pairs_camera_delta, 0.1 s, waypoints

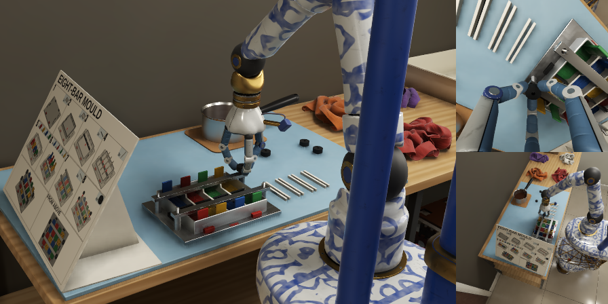R 35 31 1449, -3 91 42, -76 25 -59, 20, tips 0 -16 146, 16 9 145, -17 10 146. Base. Camera 701, 4 -91 -41

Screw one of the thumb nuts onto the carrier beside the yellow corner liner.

position x=+0 y=+1 z=-1 rotation rx=-1.2 ry=+37.8 rz=+17.6 grip=-14 thumb thumb_x=+0 thumb_y=+10 thumb_z=-5 index index_x=-12 index_y=-5 index_z=-6 middle middle_x=+13 middle_y=-7 middle_z=-6 | base forward=+0 left=+0 turn_left=+0.0
